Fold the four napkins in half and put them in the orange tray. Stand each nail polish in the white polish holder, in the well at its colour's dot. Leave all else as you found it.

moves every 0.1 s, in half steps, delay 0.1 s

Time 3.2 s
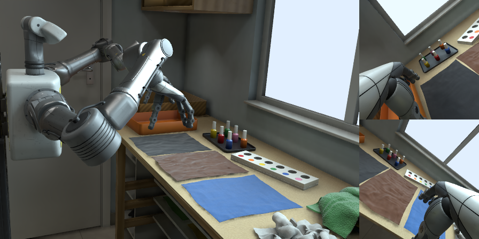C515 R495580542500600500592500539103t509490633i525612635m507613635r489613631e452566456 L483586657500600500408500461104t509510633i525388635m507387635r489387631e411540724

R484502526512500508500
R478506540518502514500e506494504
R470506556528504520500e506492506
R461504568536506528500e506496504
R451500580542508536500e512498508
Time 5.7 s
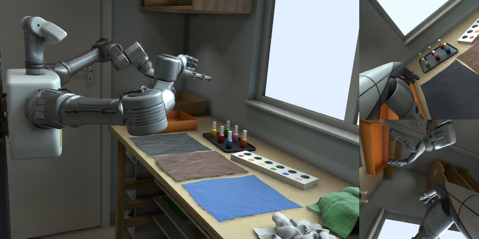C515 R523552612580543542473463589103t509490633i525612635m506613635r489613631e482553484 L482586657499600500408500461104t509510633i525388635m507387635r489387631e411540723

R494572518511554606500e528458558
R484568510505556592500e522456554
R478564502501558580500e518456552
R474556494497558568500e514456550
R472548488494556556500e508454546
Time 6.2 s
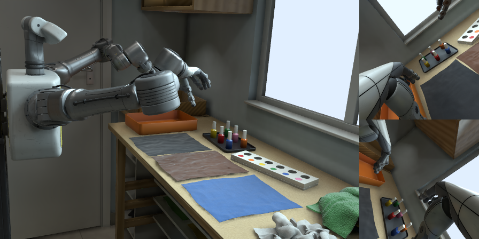C515 R520571614539590520544462581103t509490633i525612635m506613635r489613631e486545495 L482586657499600500408500461104t509510633i525388635m507387635r489387631e411540724

R472540484492552544500e506460542
R476530482490548534500e504464536
R478524482490540526500e504472532
R482518482490534520500e502476526
R486512484492526514500e502482522
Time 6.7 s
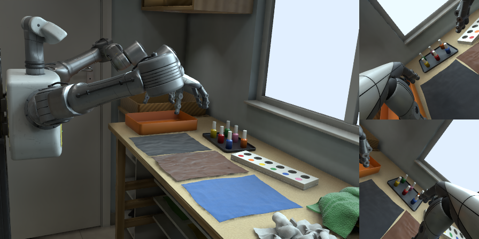C515 R512582610507600505584491553103t509490633i525612635m506613635r489613631e487535503 L482586657499600500408500461104t509510633i525388635m507387635r489387631e411540724

R490506488494518508500e500486516
R494502494496510504500
hold
R498498500500500500500
hold
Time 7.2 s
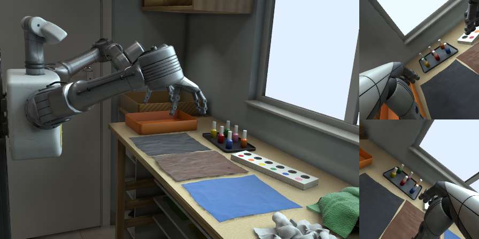C515 R510584607500600500592500540103t509490633i525612635m507613635r489613631e487532506 L482586657500600500408500461104t509510633i525388635m507387635r489387631e411540724

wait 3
R496498500
hold
hold
R494502504t500501500i500499500m500499500r500499500 L498502502t500499500i500501500m500501500r500501500
R492508510t500504501i500498501r500496500 L498506506t500495501i500503501r500504500
R490516516t500521504i499488503m500493501r500494500 L500514510t500479504i499512503m500507501r500506500
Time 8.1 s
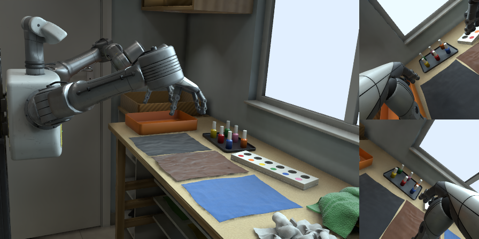C515 R510584607500600500591500540103t509490633i525612635m507613635r489613631e487532506 L482586658500600500408500461104t509510633i525388635m507388635r489387631e411540724

R488522520t501504500i500497500m500497500r500498500 L500520512t501497500i500503500m500503500r500502500
R488526524t500502499i500497499m500496500r500497500 L500524514t500499499i500502499m500505500r500503500
R486528526t500496498i501500499m500495500r500494500 L500524514t500504497i501500498m500505499r500506500
R486530524t501503499i500495499m500492500r500491500 L500526514t501497499i500505499m500508500r500509500
R486532524i500494500m500490500r500489500 L500528512500498498500i500506500m500510500r500511500
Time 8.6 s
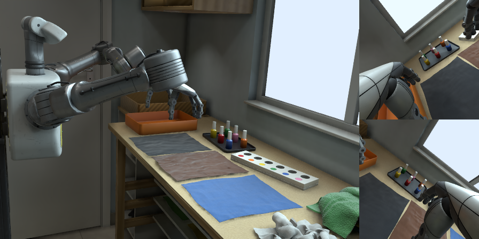C515 R507590613500600500591500540091t510498634i525605635m506607636r489606631e491534512 L483591661499600500408499461091t510502634i525395635m506394635r489394631e410544726

R488532522t501507500i500492500m500489500r500490500 L502530512t501494500i500507500m500510500r500510500
R490534520t501508500i500492500m500490500r500495500 L500532510t501493500i500507500m500505500r500505500
R490534516t502510500i500490500m500490500r500495500 L500530508t501491500i500509500m500505500r500505500
R492534514t502511500i500489500m500495500r500494500 L500532508t502490500i500510500m500506500r500506500
R492534510t502511500i500489500m500495500r500491500e510518518 L500532506t502489500i500510500m500509500r500509500
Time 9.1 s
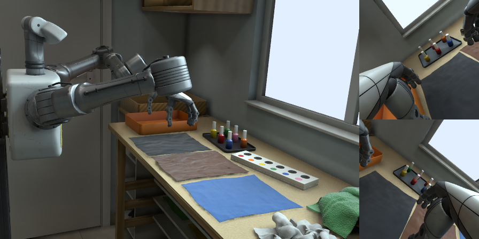C515 R505600619500600500591500540063t512511634i525591635m506589636r489593631e495540520 L484600664500600500408500460068t512491634i525408635m506407635r489407631e409551728

R494536508t501504500i500495500m500495500r500494500 L500534504t502490500i500505500m500511500r500506500
R494534506t500503500i500495500m500495500r500495500 L498534502t501496500i500505500m500505500r500505500
R494536506t500502500m500495500r500496500 L498534502t500497500i500504500m500504500r500504500
R496538504t500509499i500494499m500497499 L500534502t500497500i500503500
R496538504t500499500i500499500m500498500r500499500 L500538502t501482497i499510499m500507499e506522498
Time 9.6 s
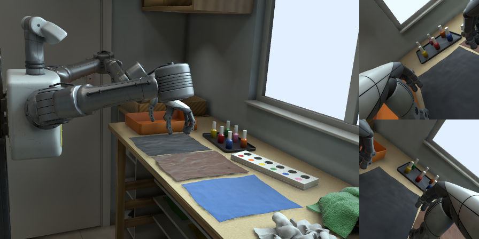C515 R504609621500600500591500541048t513518634i525582636m506583636r489584631e497544523 L484608665500600500408500460048t513481634i525417635m506417635r489416631e409556729

R496538502t500501500i500499500m500498500r500499500 L498540500t500500501i500501500m500501500r500501500
R496538502t500498500i500502500m501500500 L498538500t499503501
R498534500m500501500 L498534500
R498528500m500501500 L498528500
R498522500e504514504 L498522498
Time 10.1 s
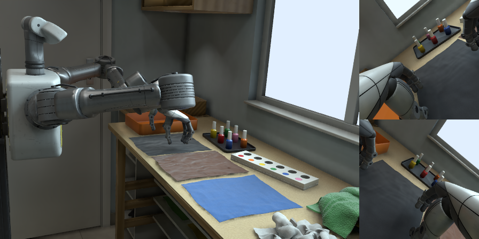C515 R503619622500600500591500540044t514521634i525581635m507581635r489582631e499552525 L484619665500600500408500460044t514479634i525419635m506419635r489418631e410563729

R498514500e502506506 L498516498
R498506500
hold
L498498500
hold
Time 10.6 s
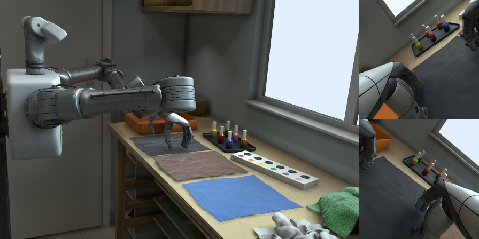C515 R503622622500600500591500540044t514521634i525581635m506582635r489582631e499553525 L484622665500600500408500460044t514479634i525419635m506419635r489418631e410564729

hold
hold
hold
L498496498
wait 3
L498500500
R498502498502500496500 L498502500502500496500
R498504498
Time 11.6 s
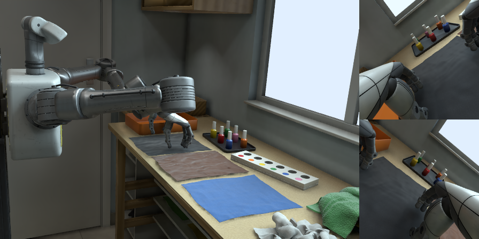C515 R503622622501600500591499541044t514521634i525581635m506582635r489582631e499553525 L484622665501600500408501460044t514479634i525419635m506419635r489418631e410565730

R498506500 L498502498
R498504500 L498502498
L498504498
R498500498
R498502498 L498504500
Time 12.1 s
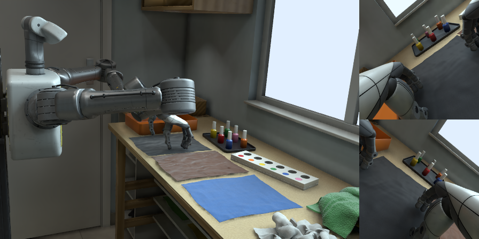C515 R503624622502600501591498540044t514521634i525581635m506582635r489582631e500554525 L484623665502600501408502460044t514479634i525419635m506419635r489418631e410566730

L498504500
R498502500
hold
R498502500 L498500498
Rt500502501i500498501m500497500r500497500 L498502498t500499500r500503500
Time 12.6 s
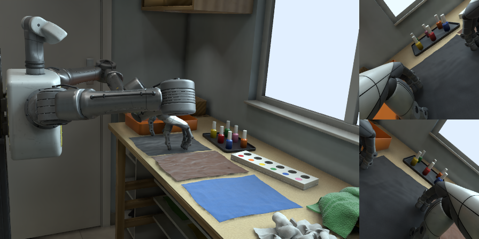C515 R503624622502600501591498540044t514521634i525581635m506582635r489582631e500555525 L484624665502600501408502460044t514479634i525419635m506419635r489418631e410566730

Rt500510499i500495500m500497499 Lt501491499i500504500m500502500
R500498498t500500501i500499500m500499500r500499500 Lt500498500i500501500m500501500r500501500
R500500498t500505499i500496499m500498499r500499500 L498500500t500495499i500502500m500502500r500501500
R498502498t501513497i499491498m500495499r500497500 L498502500t501486497i499508499m500505499r500503500
R498502500t500501500i500498500m500498500 Lt500499500i500503500m500503500
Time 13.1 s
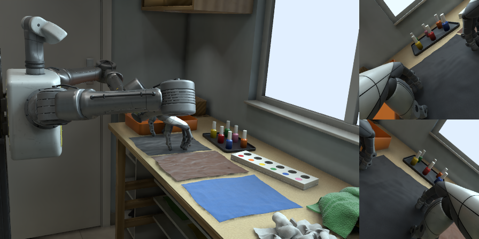C515 R503625622502600501591498540036t514525634i525577635m506579635r489580631e500555525 L484625665502600501408502460037t515474634i525421635m506421635r489421631e410567730

Rt500506499i500497500m500498500 Lt500494499i500504499m500503499
R498500500t499492502i501504501m500501501 L498500498t499508502i501498501m500500501
R498502498t500498501i500500501m500498501r500498500 L498502498t499503501i500501501m500502501r500502500
Rt499500500m500499500 Lt500497499i500502500m500501500
R498502498t501516496i499491498m500496499r500494500 Lt500499500i500501500m500501500
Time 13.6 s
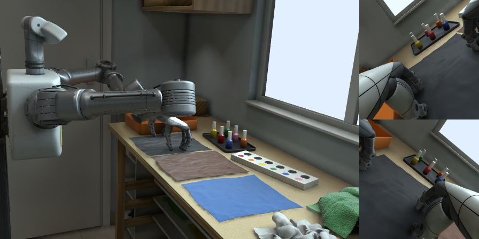C515 R503626622502600501591498540030t515528634i525575635m506576635r489576631e500556526 L484625665502600501408502460031t515472634i525425636m506425636r489424631e410567730

Rt503532488i498481494m500491497r500494500 L500500500t500498500i500503500m500504500r500504500
R500502500t505541481i498476491m500487496 Lt500490498i499507499m500504499r500506500
R500502500t502527487i499483494r500497500 Lt500501501i500501500m500501500r500501500
Rt496478508i501510504m500504503r500502500 L498502498t500497500i500502500m500502500r500501500
R498498500m500508504 L498498498t499505501i501498500m500500501r500499500
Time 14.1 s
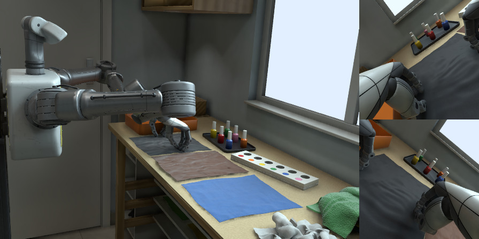C515 R503626622502600501591498540000t519552627i525562633m506564632r489569631e500557526 L484626665502600501408502460021t516466633i524430635m506428635r489428631e410567730

Ri500511503 Lt499505501m500501500
Rt498490502i501510502m500504501 Li500499500
Rt499492501i501507501m500503500
R498502498t498492502i501506501m500502501
R498500498t498492502i501505501m500500501r500499500 L498498500
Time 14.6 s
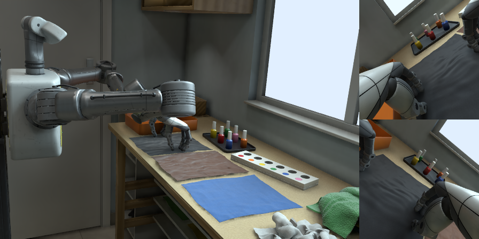C515 R503626622502600501591498540021t516534633i525571635m506572635r489572631e500556526 L484626665502600501408502460024t515469634i525429635m506429635r489429631e410567730

R500496498498500504500t499492502m500499500 L500494500498500504500
R500492498496500506500t498489501i500504500m500502500r500502500 L500490500496498506500t499504500i500498500m500498500r500498500
Rt498487500i500506500m500506500r500506500 Lt499506500i500494500m500494500r500494500
R498494498500500502500i499507499m500509500r500510500 L498494498500500502500t499508500i500491500m500491500r500491500
Rt499494499i500507499m500510499r500511500 Lt498509500i500489500m500490500r500489500
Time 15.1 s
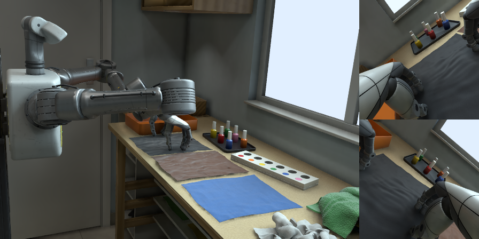C515 R503625622499600499591501541042t513520635i525580636m506577636r489577631e500555526 L484625665499600499409498459035t514475634i525424635m506424635r489423631e410566729

Ri500504500m500507500 Lm500493500
Rt500499500 Li500496500
hold
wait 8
R498502500 L498500500
L498502500
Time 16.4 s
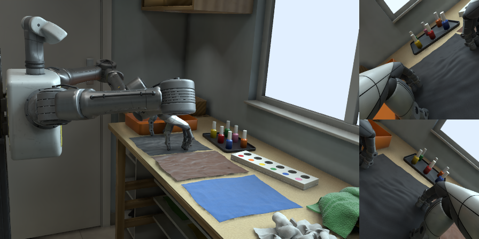C515 R503625622498600500591502541050t513517634i525584636m507583636r489584631e500555525 L484624665498600499409498460049t513482634i525416635m506417635r489416631e411566729

R500504498 L498504500
R500502498
L498502498
L500500498
hold
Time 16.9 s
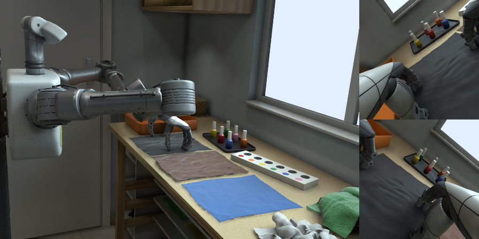C515 R503625622499600500591501541050t513517634i525584636m507583635r489584631e500555525 L484625665498600499409498460049t513482634i525416635m506417635r489416631e411567729

Ri499500499m500501500
R498502498
L498500500
L498504500
R498502500i501500501 L498506498
L498506498
hold
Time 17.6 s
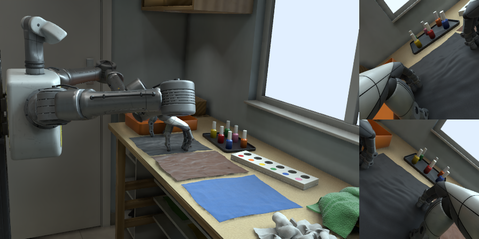C515 R503626622499600500591501541050t513517634i524584635m507584635r489584631e500556526 L484626665499600500409499460048t513482634i525417635m506417635r489416631e411567729

Lm500499501
R498504500
Lm501498501
hold
Li501499501
R498502500i501500500
hold
Rm499501501 Lm500498501
hold
Li501499500
R500504498i500501500 L498504500
hold
Rm500502501 Li500499500
hold
